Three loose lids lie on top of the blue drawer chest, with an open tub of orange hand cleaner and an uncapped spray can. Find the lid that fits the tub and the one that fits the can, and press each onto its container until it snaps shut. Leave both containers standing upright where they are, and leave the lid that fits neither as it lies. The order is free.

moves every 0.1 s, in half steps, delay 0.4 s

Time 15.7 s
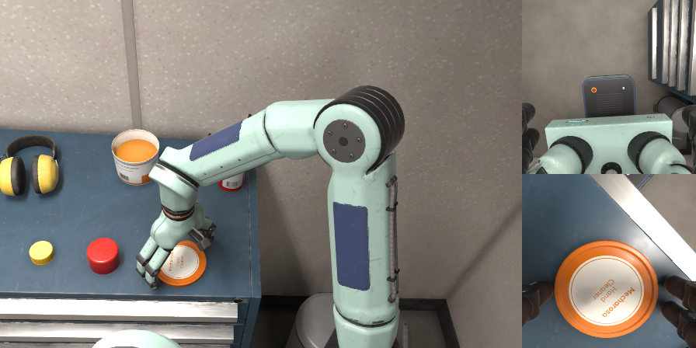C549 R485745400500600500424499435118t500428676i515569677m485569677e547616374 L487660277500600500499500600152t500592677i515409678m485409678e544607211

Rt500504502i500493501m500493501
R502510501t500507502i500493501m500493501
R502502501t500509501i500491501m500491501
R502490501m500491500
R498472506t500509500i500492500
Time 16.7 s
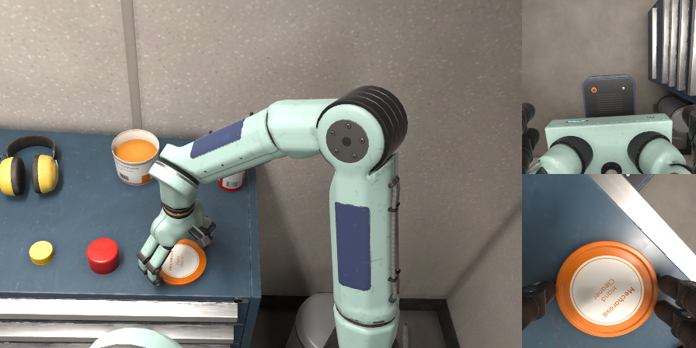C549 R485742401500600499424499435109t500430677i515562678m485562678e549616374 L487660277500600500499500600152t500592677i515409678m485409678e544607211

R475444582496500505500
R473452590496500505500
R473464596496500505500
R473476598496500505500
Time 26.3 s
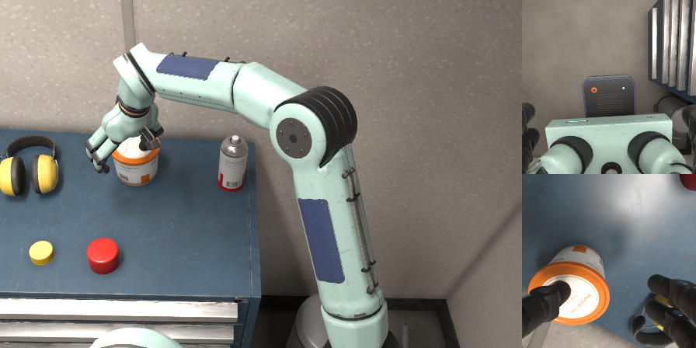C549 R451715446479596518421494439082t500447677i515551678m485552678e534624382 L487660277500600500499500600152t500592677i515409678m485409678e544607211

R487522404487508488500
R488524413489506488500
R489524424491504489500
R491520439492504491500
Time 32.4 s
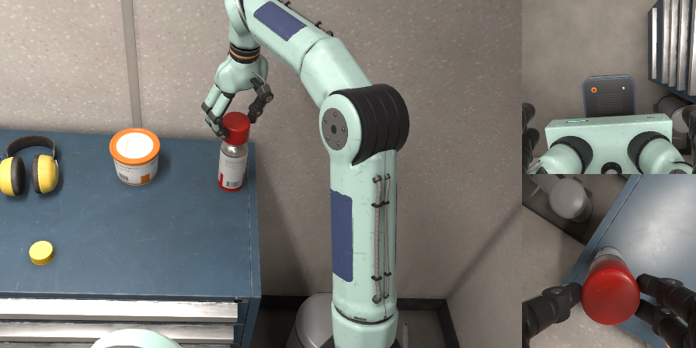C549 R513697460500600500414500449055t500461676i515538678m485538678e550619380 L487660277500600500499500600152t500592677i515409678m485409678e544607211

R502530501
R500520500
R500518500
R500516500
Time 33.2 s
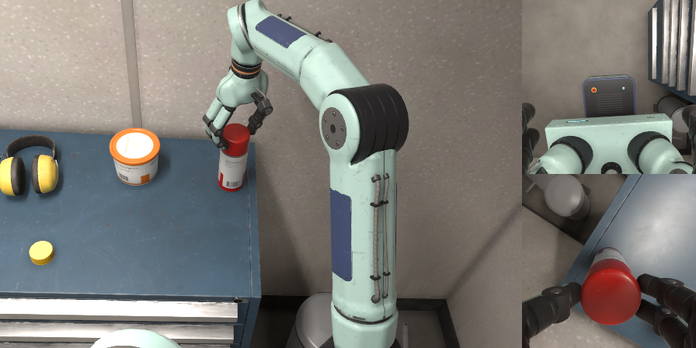C549 R513706460498600500414498449055t500460676i515539678m485538678e550619381 L487660277500600500499500600152t500592677i515409678m485409678e544607211

hold
hold
R499514502
R499504502t500518496i500486498m500486498
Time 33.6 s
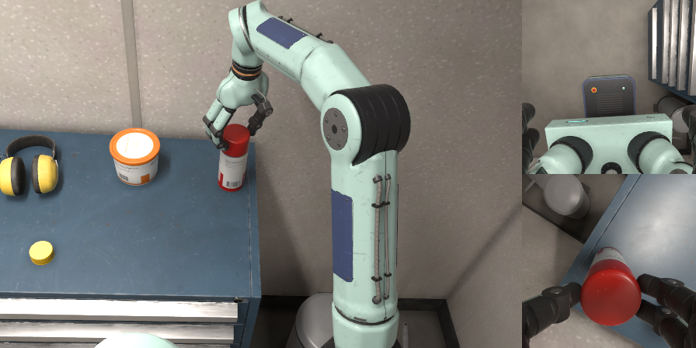C549 R513707460497600501414498449055t500461676i515538677m485538678e550619381 L487660276500600500499500600152t500592677i515409678m485409678e544607211

R500502500t500506499i500495499m500495499
Rt500499500i500499500m500501500
Ri500501500
Rt500499500
Ri500501500m500501500
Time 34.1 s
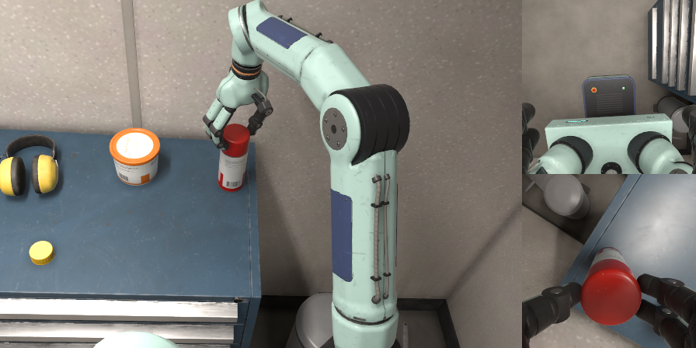C549 R513706460498600500414498449055t500461676i515539677m485539678e550619381 L487660277500600500499500600152t500592677i515409678m485409678e544607211

Rt500497500i500502500m500502500
Rt500493500i500507500m500507500
Rt500491500i500508500m500508500
R500500500t500495500i500505500m500505500
hold
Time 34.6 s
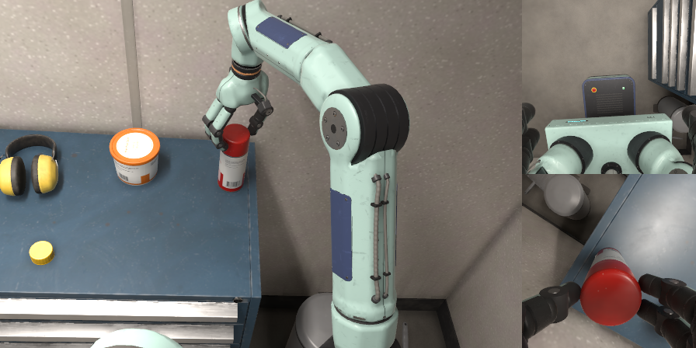C549 R514707460498600500414498449060t500458676i515541678m485541678e550619381 L487660277500600500499500600152t500592677i515409678m485409678e544607211

hold
R500496500t500498500i500502500m500502500
R500474500t500496500i500504500m500504500
R500446500t500498500i500502500m500502500
R500418500t500496500i500504500m500504500
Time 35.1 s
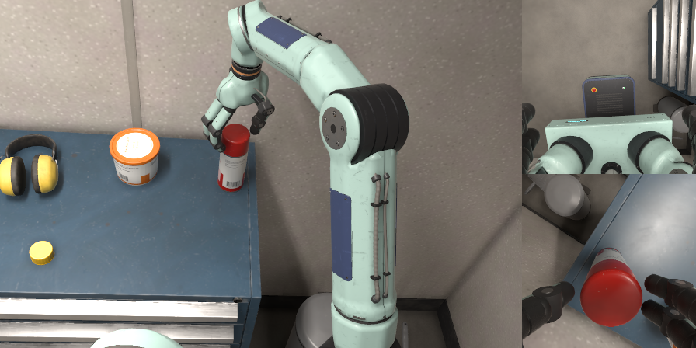C549 R514707460498600500414499449074t500451676i515548678m485548678e550619381 L487660277500600500499500600152t500592677i515409678m485409678e544607211

R501404498t500494500i500506500m500506500
R500404500t500492500i500508500m500508500
R500412500
R500428500
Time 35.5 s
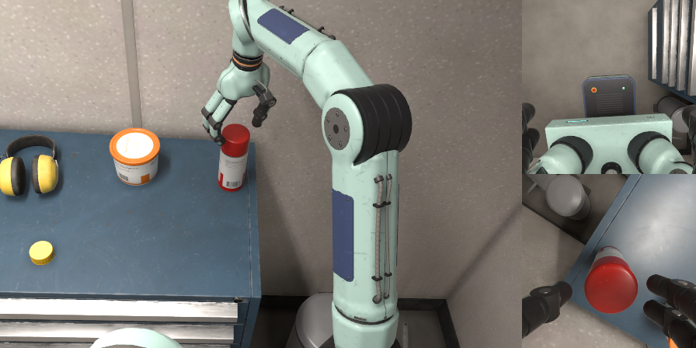C549 R514699461498600501414499449079t500448676i515550678m485550678e551619380 L487660277500600500499500600152t500592677i515409678m485409678e544607211

R500444500
R500470500
hold
hold
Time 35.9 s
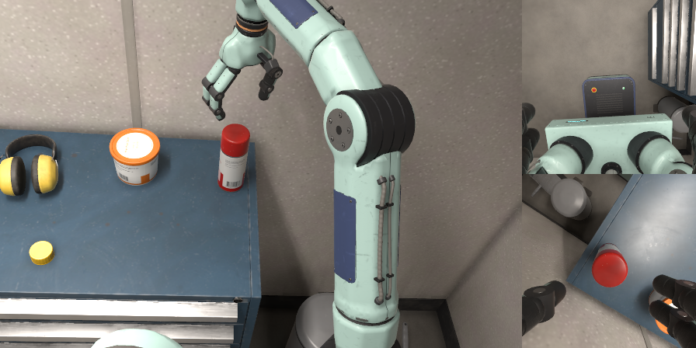C549 R514680460498600501414499449094t500441676i515557678m485557678e552618379 L487660277500600500499500600152t500592677i515409678m485409678e544607211

hold
hold
hold
hold
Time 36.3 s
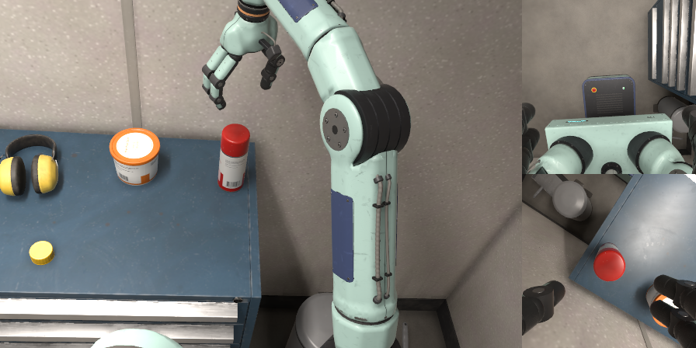C549 R514674461498600500414499449095t500440676i515558678m485558678e550619380 L487660277500600500499500600152t500592677i515409678m485409678e544607211

hold
hold
hold
hold
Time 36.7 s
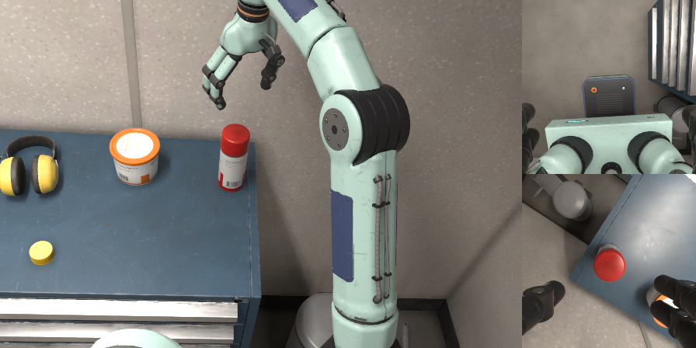C549 R514674461498600500414499449095t500440676i515558678m485558678e550619380 L487660277500600500499500600152t500592677i515409678m485409678e544607211

hold
hold
hold
hold
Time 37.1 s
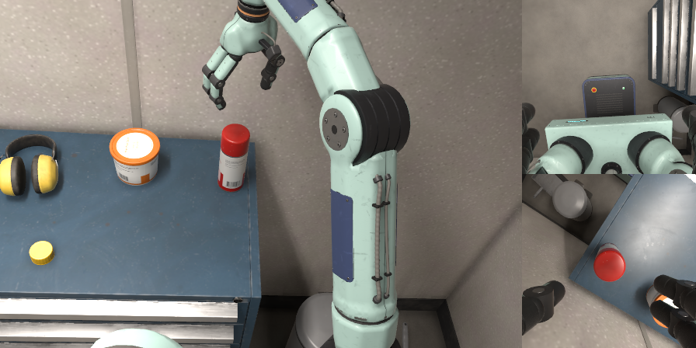C549 R514674461498600500414499449095t500440676i515558678m485558678e550619380 L487660277500600500499500600152t500592677i515409678m485409678e544607211

done
